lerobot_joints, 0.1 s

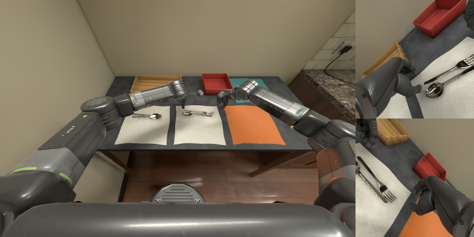R joints 62 49 -71 86 54 -53 30, 576 -265 63, 0 0 -100, 98 20 0, 29, tips 15 26 124, 21 69 125, 4 71 125, -12 71 122, -28 73 109. L joints 71 9 -86 69 41 -62 63, 588 -39 54, 0 -4 -100, -99 14 0, 32, tips 15 -23 124, 21 -70 125, 4 -70 125, -12 -71 122, -28 -73 109. Torso joints 369. Base. Head 0 53. Camera 69 -2 593, 60 0 -80, 0 -100 0
{"right_j1.pos": 62.2, "right_j2.pos": 48.6, "right_j3.pos": -71.3, "right_j4.pos": 86.0, "right_j5.pos": 54.3, "right_j6.pos": -52.8, "right_j7.pos": 30.4, "right_grip.pos": 30, "right_thumb_x.pos": 15.3, "right_thumb_y.pos": 25.9, "right_thumb_z.pos": 124.0, "right_index_x.pos": 20.5, "right_index_y.pos": 68.8, "right_index_z.pos": 125.3, "right_middle_x.pos": 4.0, "right_middle_y.pos": 70.8, "right_middle_z.pos": 125.1, "right_ring_x.pos": -12.5, "right_ring_y.pos": 71.2, "right_ring_z.pos": 121.8, "right_little_x.pos": -27.7, "right_little_y.pos": 73.0, "right_little_z.pos": 109.1, "left_j1.pos": 71.3, "left_j2.pos": 8.6, "left_j3.pos": -86.0, "left_j4.pos": 68.9, "left_j5.pos": 40.6, "left_j6.pos": -61.7, "left_j7.pos": 63.1, "left_grip.pos": 33, "left_thumb_x.pos": 15.3, "left_thumb_y.pos": -23.2, "left_thumb_z.pos": 124.2, "left_index_x.pos": 20.9, "left_index_y.pos": -69.6, "left_index_z.pos": 125.3, "left_middle_x.pos": 4.1, "left_middle_y.pos": -69.9, "left_middle_z.pos": 124.9, "left_ring_x.pos": -12.3, "left_ring_y.pos": -70.9, "left_ring_z.pos": 121.6, "left_little_x.pos": -27.6, "left_little_y.pos": -73.4, "left_little_z.pos": 109.2, "t1.pos": 369.3, "forward.pos": 0.0, "left.pos": 0.0, "turn_left.pos": 0.0, "pan.pos": 0.0, "tilt.pos": 52.6}

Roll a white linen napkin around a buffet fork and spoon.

{"right_j1.pos": 61.3, "right_j2.pos": 45.9, "right_j3.pos": -71.6, "right_j4.pos": 84.0, "right_j5.pos": 51.7, "right_j6.pos": -52.0, "right_j7.pos": 32.3, "right_grip.pos": 33, "right_thumb_x.pos": 15.4, "right_thumb_y.pos": 23.4, "right_thumb_z.pos": 124.0, "right_index_x.pos": 20.5, "right_index_y.pos": 70.1, "right_index_z.pos": 125.2, "right_middle_x.pos": 4.0, "right_middle_y.pos": 70.3, "right_middle_z.pos": 125.2, "right_ring_x.pos": -12.5, "right_ring_y.pos": 71.1, "right_ring_z.pos": 121.8, "right_little_x.pos": -27.5, "right_little_y.pos": 72.9, "right_little_z.pos": 109.1, "left_j1.pos": 70.8, "left_j2.pos": 9.2, "left_j3.pos": -86.5, "left_j4.pos": 68.0, "left_j5.pos": 40.8, "left_j6.pos": -60.5, "left_j7.pos": 61.1, "left_grip.pos": 34, "left_thumb_x.pos": 15.4, "left_thumb_y.pos": -23.5, "left_thumb_z.pos": 124.3, "left_index_x.pos": 21.0, "left_index_y.pos": -70.3, "left_index_z.pos": 125.3, "left_middle_x.pos": 4.1, "left_middle_y.pos": -70.8, "left_middle_z.pos": 125.4, "left_ring_x.pos": -12.4, "left_ring_y.pos": -70.8, "left_ring_z.pos": 121.6, "left_little_x.pos": -27.5, "left_little_y.pos": -73.3, "left_little_z.pos": 109.2, "t1.pos": 369.3, "forward.pos": 0.1, "left.pos": 0.1, "turn_left.pos": 0.0, "pan.pos": 0.0, "tilt.pos": 52.6}
